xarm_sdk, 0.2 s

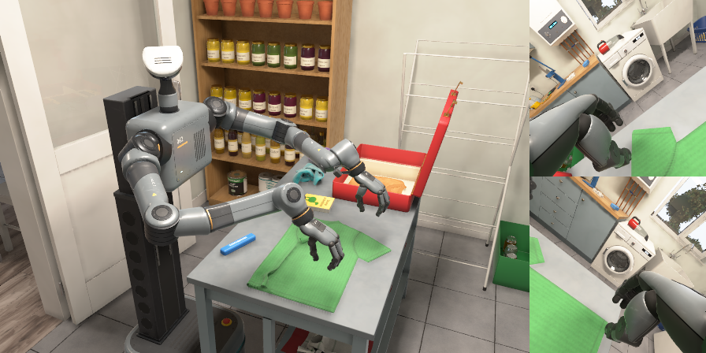R 670 -165 949, 3 -1 -100, 100 -1 3, 35, tips 17 21 123, 26 73 125, 6 73 124, -15 73 121. L 731 159 953, 3 -1 -100, -100 2 -3, 40, tips 16 -18 124, 26 -75 125, 6 -75 125, -15 -75 121. Base. Camera 972 -1215 1748, -38 81 -44, 91 42 -2
right.set_servo_cartesian([669.8, -164.7, 948.6, 178.5, 0.3, 89.5])
right.set_gripper_position(314)
right.move_thumb(16.8, 20.9, 123.4)
right.move_index(25.9, 72.5, 124.5)
right.move_middle(5.6, 73.3, 124.3)
right.move_ring(-14.9, 73.0, 121.1)
left.set_servo_cartesian([730.9, 158.7, 953.4, -178.0, -0.6, -91.3])
left.set_gripper_position(356)
left.move_thumb(16.5, -18.0, 123.5)
left.move_index(26.0, -74.6, 125.2)
left.move_middle(5.6, -74.8, 124.8)
left.move_ring(-15.1, -74.9, 121.2)
base.move(0.0, 0.0, 0.0)

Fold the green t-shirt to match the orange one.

right.set_servo_cartesian([671.0, -164.9, 943.4, 178.6, 0.4, 89.5])
right.set_gripper_position(315)
right.move_thumb(16.9, 20.6, 123.4)
right.move_index(25.8, 72.5, 124.0)
right.move_ring(-14.8, 73.1, 121.0)
left.set_servo_cartesian([732.1, 158.5, 948.1, -178.1, -0.6, -91.3])
left.set_gripper_position(357)
left.move_thumb(16.6, -18.0, 123.5)
left.move_index(26.0, -75.2, 125.1)
left.move_middle(5.6, -75.3, 124.8)
left.move_ring(-15.2, -74.8, 121.2)
base.move(0.1, 0.0, 0.0)
